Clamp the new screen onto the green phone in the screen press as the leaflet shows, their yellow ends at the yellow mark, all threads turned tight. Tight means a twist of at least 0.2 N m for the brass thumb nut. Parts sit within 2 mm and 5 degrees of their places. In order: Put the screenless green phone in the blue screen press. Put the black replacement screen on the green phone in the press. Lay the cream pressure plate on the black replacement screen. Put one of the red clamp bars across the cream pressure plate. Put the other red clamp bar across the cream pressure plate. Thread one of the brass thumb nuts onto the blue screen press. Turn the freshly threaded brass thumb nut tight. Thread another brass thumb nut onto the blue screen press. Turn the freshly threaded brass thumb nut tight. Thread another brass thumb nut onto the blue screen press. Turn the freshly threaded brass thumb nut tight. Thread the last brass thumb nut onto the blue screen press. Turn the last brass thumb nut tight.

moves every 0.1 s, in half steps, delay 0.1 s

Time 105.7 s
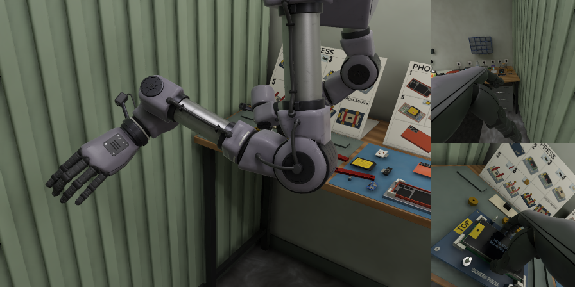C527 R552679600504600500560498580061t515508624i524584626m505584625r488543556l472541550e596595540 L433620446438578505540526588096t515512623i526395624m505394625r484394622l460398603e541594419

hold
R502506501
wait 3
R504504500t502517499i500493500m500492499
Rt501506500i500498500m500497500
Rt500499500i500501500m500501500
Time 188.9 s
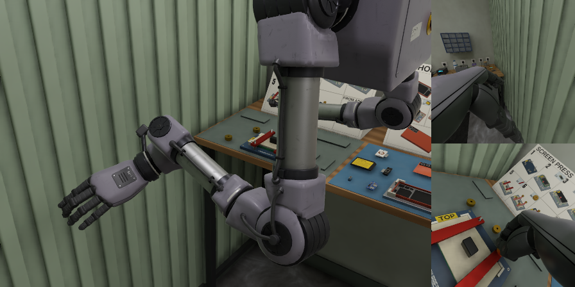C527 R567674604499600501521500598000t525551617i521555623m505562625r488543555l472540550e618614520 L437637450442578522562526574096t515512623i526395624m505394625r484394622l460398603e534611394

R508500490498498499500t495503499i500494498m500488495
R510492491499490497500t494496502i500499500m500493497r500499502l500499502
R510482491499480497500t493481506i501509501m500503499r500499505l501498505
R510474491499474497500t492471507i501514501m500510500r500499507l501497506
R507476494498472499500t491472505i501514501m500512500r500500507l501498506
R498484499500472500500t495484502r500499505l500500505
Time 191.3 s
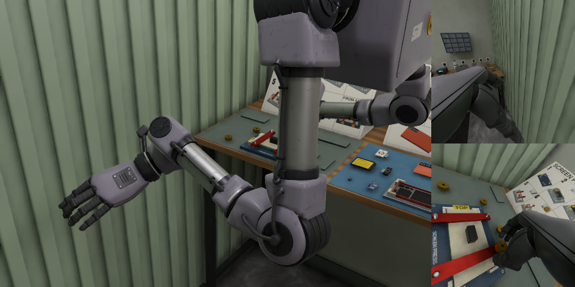C527 R568675603501600500492500600037t515521624i523573625m505573625r489540566l473538560e626611521 L437637450442578522562526574096t515512623i526395624m505394625r484394622l460398603e534611394

R503498497t501507499i500497499m500497499r500500499l500500499
R504498500500498500500t500502500i500499500m500499500r500499500l500499500
Rt500504500i500496500m500496500
Rt500505501i499493501m500494501
Rt500509500i499490500m500490500
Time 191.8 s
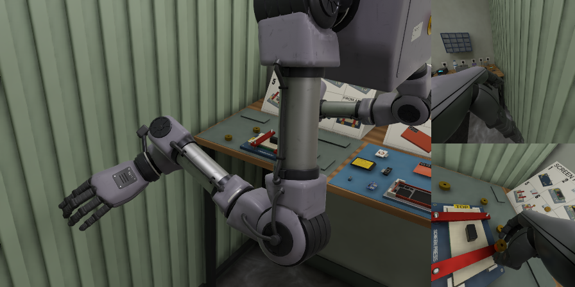C527 R569674603500600500491500600032t515524624i523571625m505571625r489540566l473537560e627611521 L437637450442578522562526574096t515512623i526395624m505394625r484394622l460398603e534611394

Rt500505499i500497499m500498499r500501500
Rt501517494i499492497m500493497r500501498l500501498
Rt503529488i499486494m500489494r500500497l500500497
Rt504533486i499483494m500486494r500500497
Ri499482494m500486494r500500497l500500498
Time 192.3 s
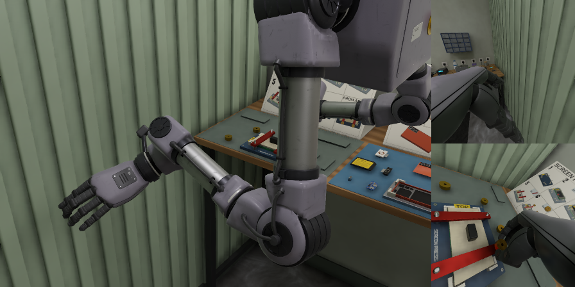C527 R569675603500600499491501600018t514531624i522565625m505564624r489540564l473537557e627611521 L437637450442578522562526574096t515512623i526395624m505394625r484394622l460398603e534611394

R499498502r500500497l500500498
Rr500500497l500500498
Rr500500497l500500498
R499498502500502500500
R499498502500512500500r500501497l500501498
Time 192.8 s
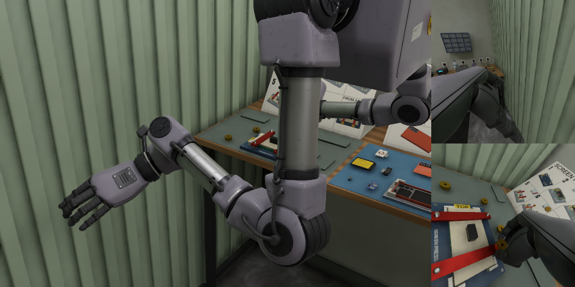C527 R568675603500600499491501600018t514531624i522565625m505563624r489540559l473537554e627611521 L437637450442578522562526574096t515512623i526395624m505394625r484394622l460398603e534611394

R499498502500522500500
R499498502500526500500
R499498502500524500500t507532486m500486494r500501499l500501498
R500498500500516500500
hold
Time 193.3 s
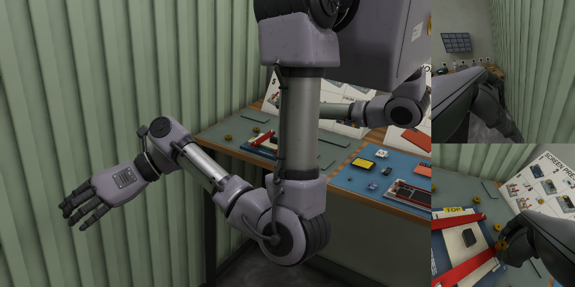C527 R568675603500600499509501600018t512531624i522564625m505564624r488542557l473539552e623612520 L437637450442578522562526574096t515512623i526395624m505394625r484394622l460398603e534611394

hold
R499498502500508500500t510532486r500501499l500501499
R499498502500514500500
R499498502500516500500
R499498502500516500500
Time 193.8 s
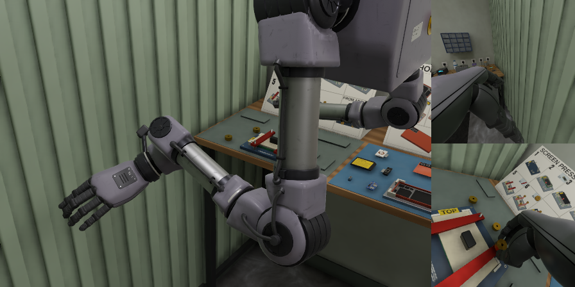C527 R568675603500600499517501599018t512531624i522564625m505563624r488543556l472540550e621613520 L437637450442578522562526574096t515512623i526395624m505394625r484394622l460398603e534611394

hold
hold
R499498502500506500500t512532486
R499498502500508500500
R499500502500510500500
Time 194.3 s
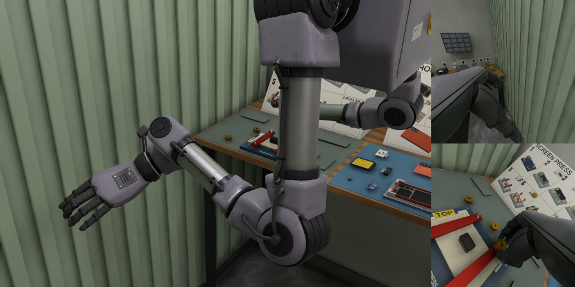C527 R569675603500600499523501597018t512531624i522564625m505563624r488543556l472540550e619613520 L437637450442578522562526574096t515512623i526395624m505394625r484394622l460398603e534611394

R499500502500508500500
R500498500501506498500
R500498500
R500500500500502500500
hold
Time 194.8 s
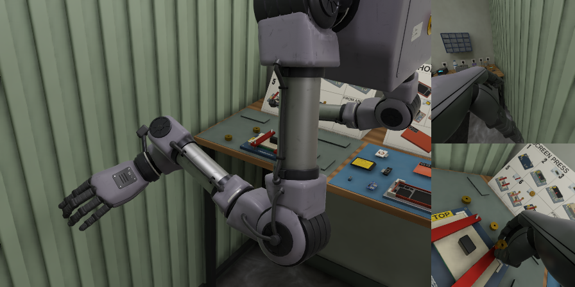C527 R568675603500600500527500596018t516531624i522564625m505563624r488543556l472540550e617614520 L437637450442578522562526574096t515512623i526395624m505394625r484394622l460398603e534611394

hold
R502500501500506500500
R502498501500510500500
R500498500500512500500
R500500500500512500500
R502500501500510500500
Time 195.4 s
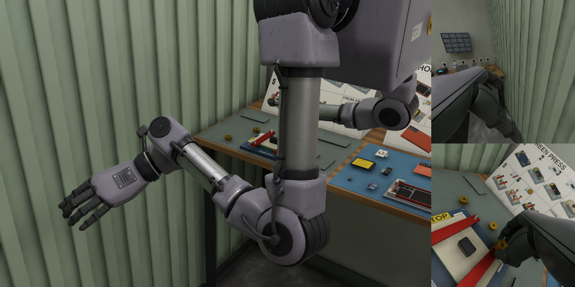C527 R568675603500600500533500594018t516531624i522564625m505563624r488543556l472540550e616614520 L437637450442578522562526574096t515512623i526395624m505394625r484394622l460398603e534611394

hold
hold
Rt505525490i499488496m500489495
R502500501501504498500t502509498i500496499m500496499
Rt500499500i500501500m500501500
R502500501500502500500
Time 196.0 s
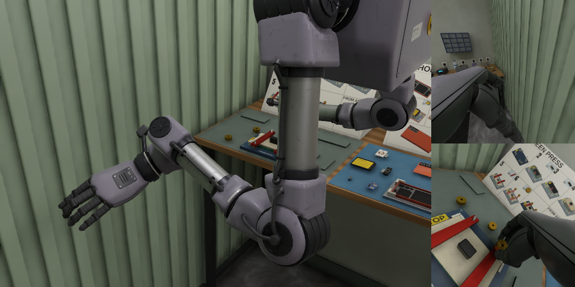C527 R568675603500600500537500593019t515530624i522564625m505564625r488543556l472540550e615614520 L437637450442578522562526574096t515512623i526395624m505394625r484394622l460398603e534611394

Rt501500500i500501500m500501500
Rt501500500i500501500m500501500
R500500500500498500500t501498500i500503500m500503500
R500500500500496500500t501493499i501507500m500507500r500499503l500499503
R500500500500484500500t501492499i501508500r500499505l501498505
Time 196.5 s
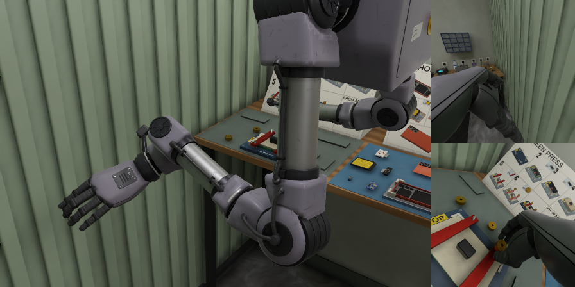C527 R568675603500600500536500593024t515527624i522566625m505566624r488543556l472540550e615614520 L437637450442578522562526574096t515512623i526395624m505394625r484394622l460398603e534611394

R500498500500468500500t500495500i500505500m500504501r500499505l501498507
R503500499500444500500t499499501i500501501r500499506
R503500499500424500500t499500501m500502501r500499505l500500504
R503500499500412500500m500501500r500499504
R500498500499410502500
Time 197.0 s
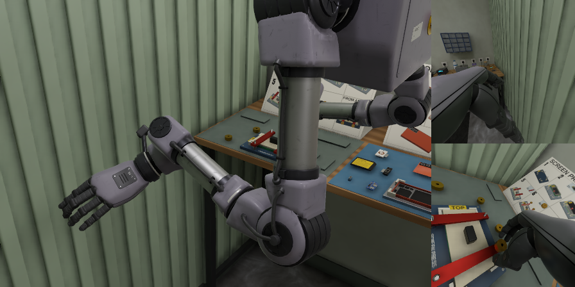C527 R569675603501600500498500600037t515521625i523573626m505572625r489541564l473538558e625612521 L437637450442579522563526574096t515512623i526395624m505394625r484394622l460398603e534611394

R500498500499410502500r500499501
R499494502499416502500i500501499
R501478503503440503500
R500462506505468504500
R501468509509476504500
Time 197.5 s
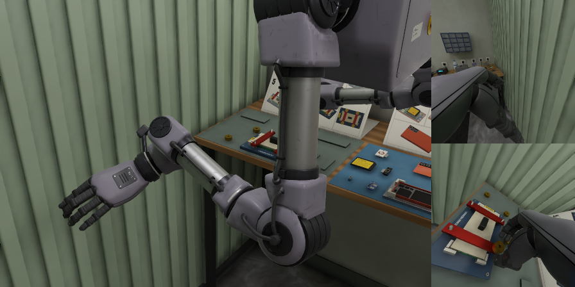C527 R569672603500600502430499572038t515520625i523573625m505573625r489540566l473538559e641603531 L437637450442578522563526574096t515512623i526395624m505394625r484394622l460398603e534611394

R498482514514472503500
R500494515516468502500
R500498515518468503500
R500498515519468501500
R500498515517468500500
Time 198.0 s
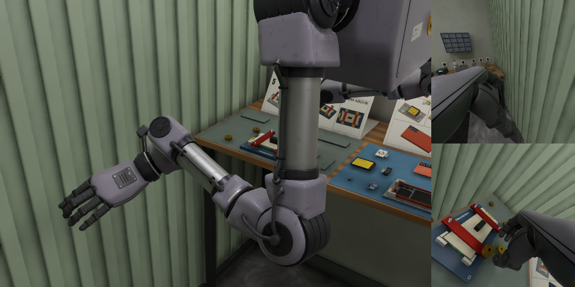C527 R568668608495599515414488550038t515520625i523574625m505573625r489540566l473538559e647597536 L437637450442578522563526574096t515512623i526395624m505394625r484394622l460398603e534611394

R498498516518468499500
R500498517520468498500
R498498514519470497500
R499500513517472496500
R500500511514478497500
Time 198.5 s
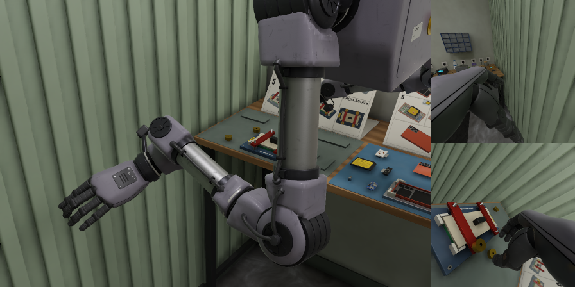C527 R568667612491595529404484521038t515520625i523574625m505573625r489540566l473538559e649594541 L437637450442578522562526574096t515512623i526395624m505394625r484394622l460398603e534611394

R499498508510484497500
R500498504505490498500
R499500502
hold
hold
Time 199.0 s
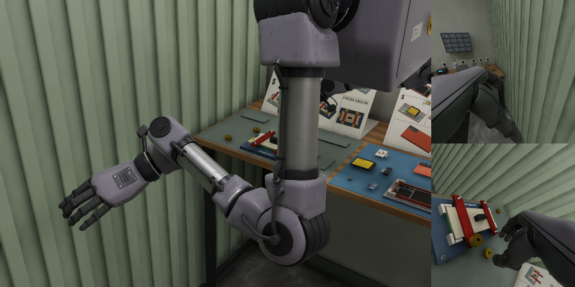C527 R568667614489593535402485510038t515520625i523574625m505573625r489540566l473538559e649593544 L437637450442578522562526574096t515512623i526395624m505394625r484394622l460398603e534611394

hold
R498508506492500499500
R497518514484500496500
R494522519479500494500
R494526521473500491500
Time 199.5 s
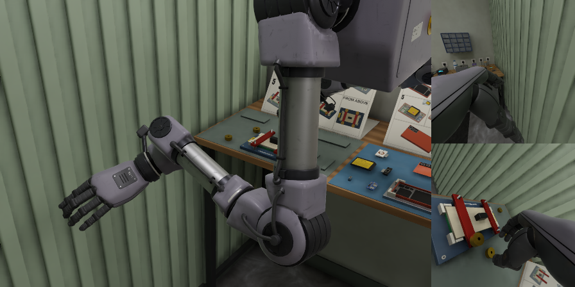C527 R567669615490595529401487511038t515520625i523574625m505573625r489540566l473538559e647593546 L437637450442578522562526574096t515512623i526395624m505394625r484394622l460398603e534611394

R494530521471500491500
R494528521471500491500
R494526519473500491500
R493524517479500494500
R494528509487500495500
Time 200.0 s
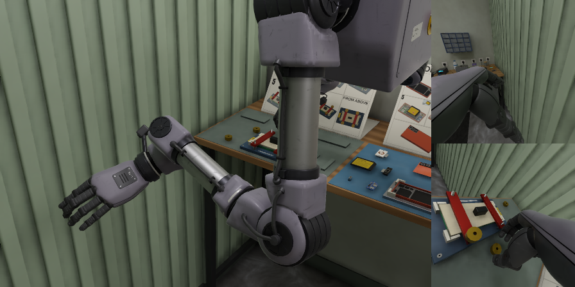C527 R566677619498600506401497512038t515520625i523574625m505573625r489540566l473538559e633597554 L437637450442578522562526574096t515512623i526395624m505394625r484394622l460398603e534611394

R499530502
R501526498500500500500
R502516501
R500508500
hold
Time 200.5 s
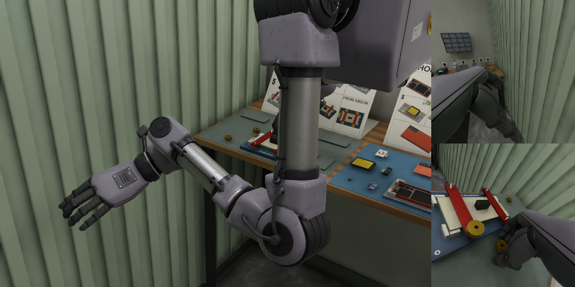C527 R565683620500600500401500512038t515520625i523574625m505573625r489540566l473538559e624599556 L437637450442578522562526574096t515512623i526395624m505394625r484394622l460398603e534611394

hold
Rt500503500i500499500m500498500
Rt500506500i500496500m500495500
Rt500506500i499492500m500492500
Rt500505500i499490500m500495500
Rt500505500i500496500m500495500
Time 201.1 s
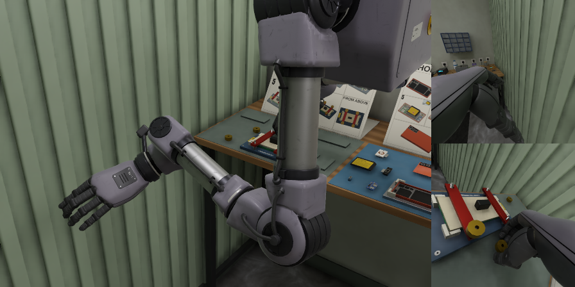C527 R565684620500600500401500512031t515524625i523571625m505570625r489540566l473538559e624599556 L437637450442578522562526574096t515512623i526395624m505394625r484394622l460398603e534611394

Rt500505500i500496500m500496500
Rt500505498i500499499m500498499
Rt501509497i500496499m500496498r500501498l500500498
Rt501514496i500494498m500494497r500500497
Rt501513496l500500497
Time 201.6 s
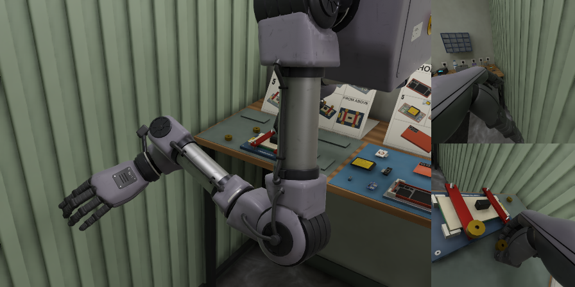C527 R565684620500600500401500512021t515529624i522565625m505564625r489540565l473538559e624599556 L437637450442578522562526574096t515512623i526395624m505394625r484394622l460398603e534611394

Rt501514496i499492498m500493497r500500497
Rm500492497r500500497l500500498
Rl500500498
R499496502t501514496i499492498r500500497l500500498
R499474502t501515496l500501498
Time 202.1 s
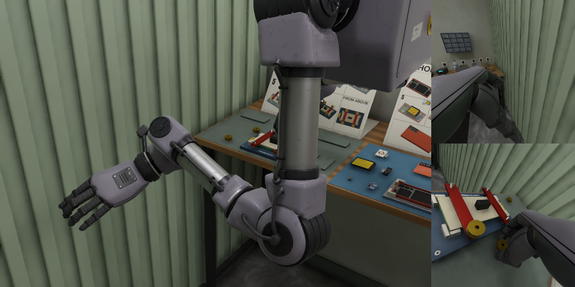C527 R565684620500600500401500512019t515530624i522564625m505564625r489540561l473538555e624599556 L437637450442578522562526574096t515512623i526395624m505394625r484394622l460398603e534611394

R498448499r500501497l500501498
R489430491500496500500l500501498
R472428478500492500500l500501498
R446450458498488499500r500501499
R427480442498482499500
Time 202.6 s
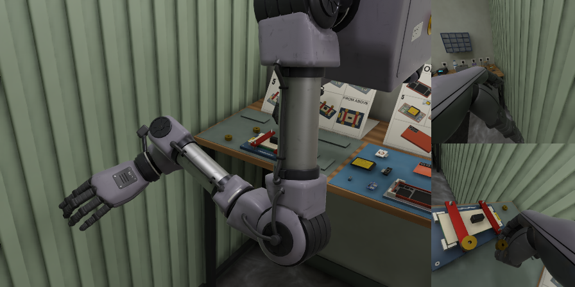C527 R564672619500600500401500511019t515530624i522564625m505564625r488541557l473539552e632596556 L437637450442579522563526574096t515512623i526395624m505394625r484394622l460398603e534611394

R415496433500480500500
R417500434500480500500r500501499l500501499
R423500440500482500500
R432502449500484500500
R451512463500488500500
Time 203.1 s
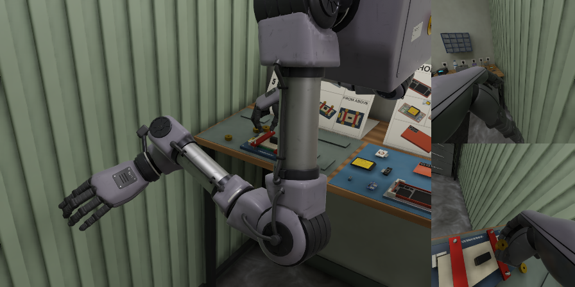C527 R542668602500600500400500493019t515530624i522564625m505564625r488543556l472540551e620605547 L437637450442578522562526574096t515512623i526395624m505394625r484394622l460398603e534611394

R470520477498492499500
R487516488
R495506496
hold
hold
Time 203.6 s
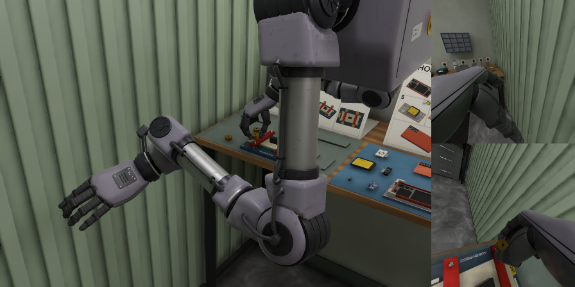C527 R535671596501600500401501487019t515530624i522564625m505564625r488543556l472540550e612609543 L437637450442578522562526574096t515512623i526395624m505394625r484394622l460398603e534611394

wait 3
R500502500
R500504500501500503500
R498506499
R500508500
R498510499
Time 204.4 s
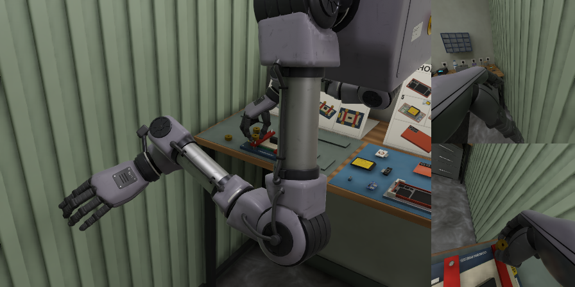C527 R535672596500600500401500487019t515530624i522564625m505564625r488543556l472540550e612609543 L437637450442578522562526574096t515512623i526395624m505394625r484394622l460398603e534611394

R500510500
R500510500
R500510500
R500508500
R500498500
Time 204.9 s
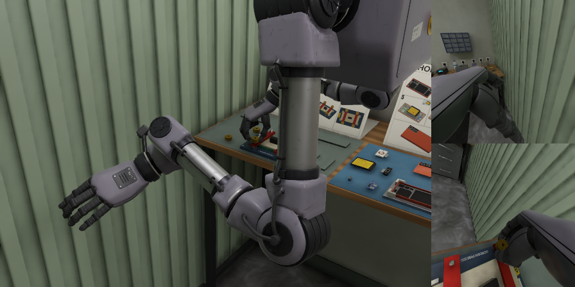C527 R535674596499600500401499487019t515530624i522564625m505563625r488543556l472540550e611609542 L437637450442578522562526574096t515512623i526395624m505394625r484394622l460398603e534611394

R500498500
hold
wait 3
R499500502500514500500
R499500502501532498500t502514496m500494498
R500502500501564498500
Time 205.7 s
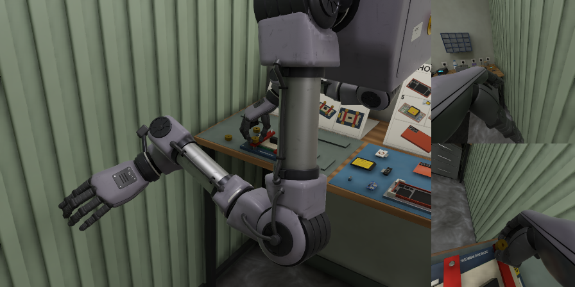C527 R535674596499600500400499490019t515530624i522564625m505563625r488543556l472540550e611610542 L437637450442578522562526574096t515512623i526395624m505394625r484394622l460398603e534611394

R497502501501592498500t502513496
R498500499500604500500
R497500501502608501500
R497502501503606499500
R497502501503606499500
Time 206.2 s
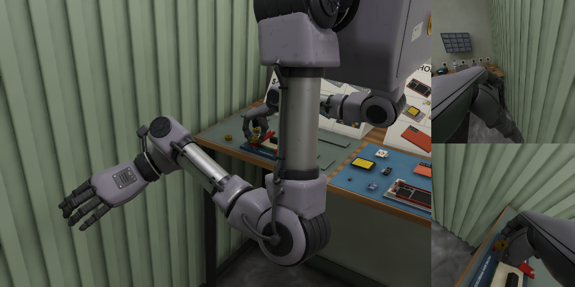C527 R535674596500600499417501556019t515529624i522564625m505563625r488543556l472540550e608615523 L437637450442578522562526574096t515512623i526395624m505394625r484394622l460398603e534611394

R497502501501608498500
R497500501501610498500i500494498m500496499
R497500501501606498500
R499502502502606496500
R499502502502610496500
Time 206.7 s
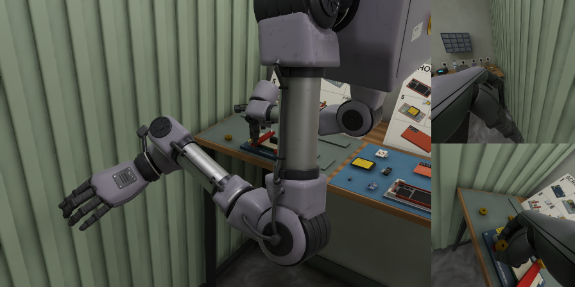C527 R534674596499600499509501600019t515529624i522563625m505563625r488543556l472540550e590615514 L437637450442578522562526574096t515512623i526395624m505394625r484394622l460398603e534611394

R499500502501608498500
R498500504498608499500t503515496m500494498
R498500504498610499500
R499500502499608497500
R501500503499608497500t503511497m500495498
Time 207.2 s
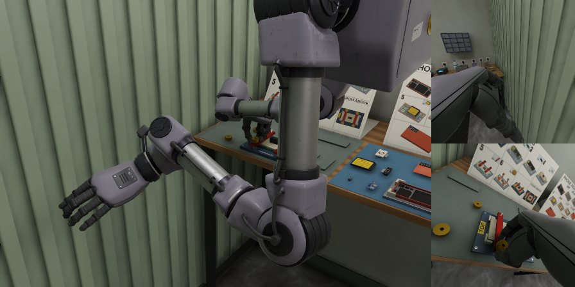C527 R534674596499600500588501547019t514529624i522563625m505564625r488543556l472540550e568608527 L437637450442578522562526574096t515512623i526395624m505394625r484394622l460398603e534611394

R501500503498608499500t501504499i500498499m500498499
R501500503498602499500t500499500i500501500m500501500
R501498503496564498500
Rt500499500
R499498497497492501500t500499500i500501500m500499500
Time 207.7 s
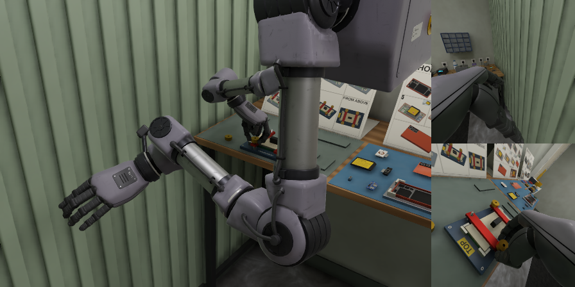C527 R534674597501600501593500464022t514528624i522565625m505566625r488543556l472540550e555594547 L437637450442578522562526574096t515512623i526395624m505394625r484394622l460398603e534611394

R500498496499468502500t500497500i500503500m500502500
R500500496499434502500t501494500i501507500m500506499r500499503l500499503
R501500498498404499500m500507499r500499505l501498505
R501502498500390500500m500504500r500499506l501498506
R501502498500390500500r500499506l500498505
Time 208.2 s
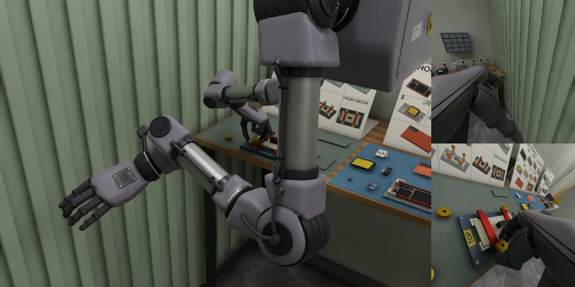C527 R534674596500600500600500506033t514523624i523571625m505571625r488542558l472539553e561602537 L437637450442578522562526574096t515512623i526395624m505394625r484394622l460398603e534611394

R501502498503386499500r500499505l500499504
R499500497502386501500r500499504
R501500498502388501500
R502500501502388501500l500500501
R502502501502386501500
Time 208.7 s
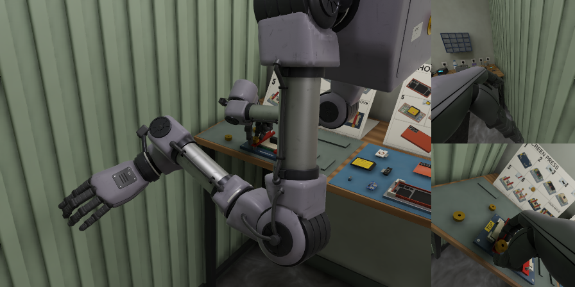C527 R534674596500600499548501588036t515522624i523572625m505572625r489540566l473537559e580613518 L437637450442579522563526574096t515512623i526395624m505394625r484394622l460398603e534611394

R502500501499386502500
R502500501499388502500
R500500500501386503500
R500500500501388503500
R499498502499386502500
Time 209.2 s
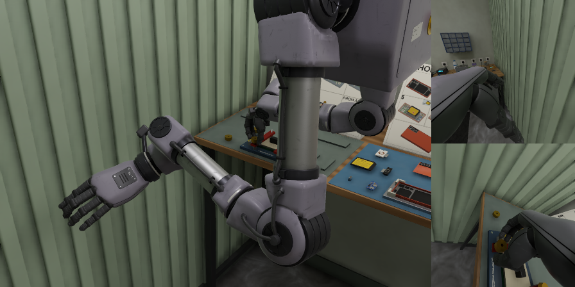C527 R535674596501600500450501587036t515522624i523572625m505572625r489540566l473537560e602616517 L437637450442579522563526574096t515512623i526395624m505394625r484394622l460398603e534611394

R501498503497388503500
R499498502497388503500
R499498502497386503500
R497498501497388501500
R499496502497386501500
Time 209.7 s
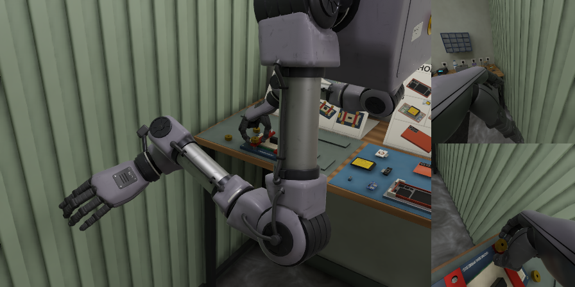C527 R535674596501600501400501503036t515522624i523572625m505572625r489540566l473537560e611611538 L437637450442578522563526574096t515512623i526395624m505394625r484394622l460398603e534611394

R499496502497386501500
R499498502496388500500
R498498499496388500500
R496496498496388498500
R498498499499388497500t500501500m500498500
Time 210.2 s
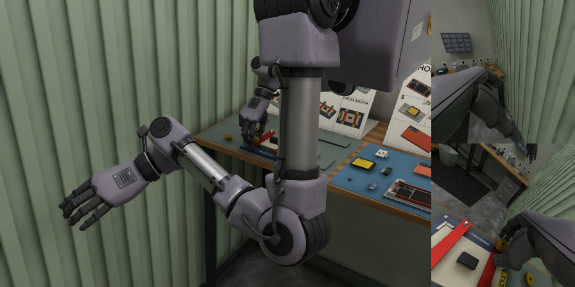C527 R535674596500600501446501416036t515522624i523572625m505572625r489540566l473537560e588603555 L437637450442578522562526574096t515512623i526395624m505394625r484394622l460398603e534611394

R496498498499386497500t500504500i500497500m500495500
R499496497497394497500t500508500i499493500
R499494497497430497500t500504500i499491500m500495500
R499496497499472497500t500503500i500497500m500495500
Rt500503500i500502500
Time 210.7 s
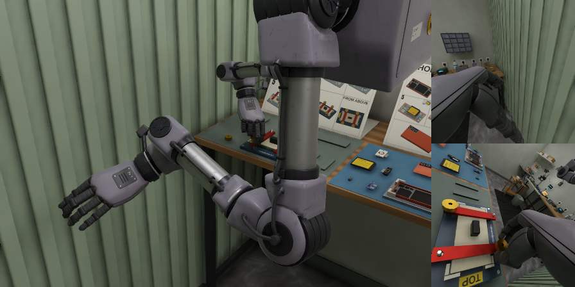C527 R534674596499600500532500405025t515527624i522567625m505567625r489540566l473537560e560589559 L437637450442578522562526574096t515512623i526395624m505394625r484394622l460398603e534611394

Rm500497500
Rt501502500i500498500
Rt501506498i500494499m500496498r500500498l500500498
R500500500500508500500t501508498i499493499m500495498r500500497
R499500502500522500500t501510498i500494499m500494498l500500497
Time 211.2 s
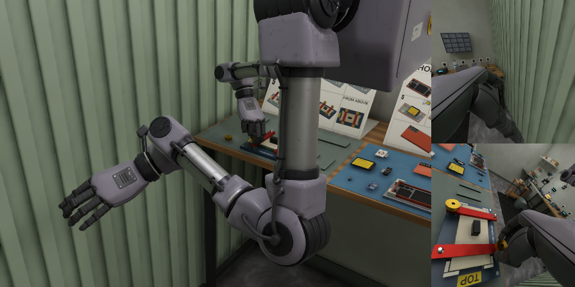C527 R535674596500600500534500406022t515528624i522566625m505564626r489540566l473537559e559589559 L437637450442578522562526574096t515512623i526395624m505394625r484394622l460398603e534611394

R499500502500548500500t501511497m500493498r500500497
R499500502502582501500t501513496i499493498m500492497r500500497l500500498
R502500501502604501500t501513496i499492498l500500498
R502500501499612502500t500513496i499491498m500491497r500500497l500500498
R500500500499614502500t501515495m500491496l500500498
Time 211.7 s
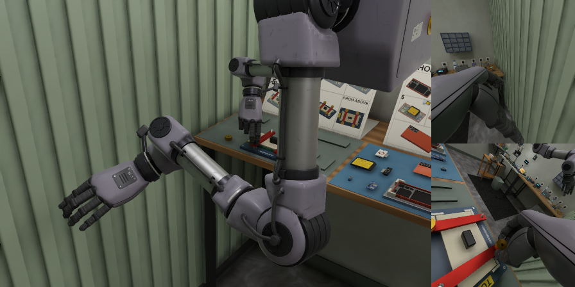C527 R535674596501600501481501402019t515530624i522565625m505564625r489540561l473537556e575598558 L437637450442579522563526574096t515512623i526395624m505394625r484394622l460398603e534611394

R500500500501612503500t501516495i499491497r500501497l500501498
R500500500501612503500t501515496l500501498
R499500502501614503500t501514496i499492498m500492497r500501498l500501498
R499500502501614503500r500501499
R499500502501612503500i499493498m500493497r500501499l500501499
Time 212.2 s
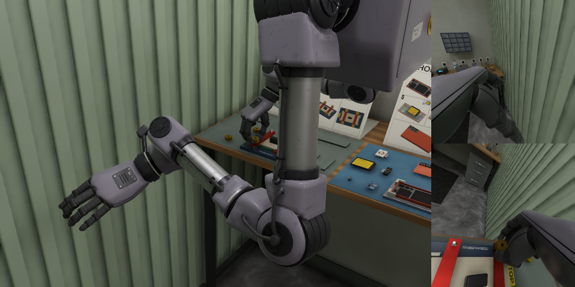C527 R535674596502600500406502466019t515529624i522564625m505563625r488541557l473538552e606608547 L437637450442579522563526574096t515512623i526395624m505394625r484394622l460398603e534611394

R499500502501612503500r500501499
R499500502504612502500t501513496r500501499l500501499
R499500502504610500500i500494498l500501499
R499500502503614499500t501514496m500494498
R499500502503614499500t502515496m500493498
